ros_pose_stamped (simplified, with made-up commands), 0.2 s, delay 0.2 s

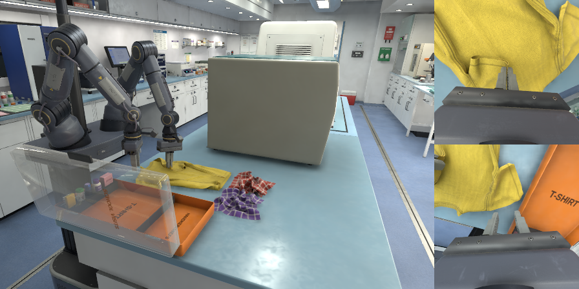R 383 -116 103, -1 0 -100, 42 -91 0, 35. L 428 67 39, 0 -12 -99, -55 -83 10, 2. Base. Camera 1077 -946 579, -35 87 -34, 93 38 2
right_pose: {position: {x: 0.3829, y: -0.1158, z: 0.1028}, orientation: {x: -0.977, y: -0.214, z: 0.002, w: 0.002}}
right_gripper: {position: 0.0351}
left_pose: {position: {x: 0.4283, y: 0.0672, z: 0.0391}, orientation: {x: 0.956, y: -0.288, z: 0.018, w: 0.058}}
left_gripper: {position: 0.0023}
base: {forward: 0.0000, left: 0.0000, turn_left: 0.000}

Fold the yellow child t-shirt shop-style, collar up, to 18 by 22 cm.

right_pose: {position: {x: 0.3828, y: -0.1158, z: 0.1028}, orientation: {x: -0.977, y: -0.214, z: 0.002, w: 0.002}}
left_pose: {position: {x: 0.4164, y: 0.0408, z: 0.0275}, orientation: {x: 0.921, y: -0.376, z: 0.040, w: 0.094}}
left_gripper: {position: 0.0010}
base: {forward: 0.0001, left: 0.0000, turn_left: 0.000}
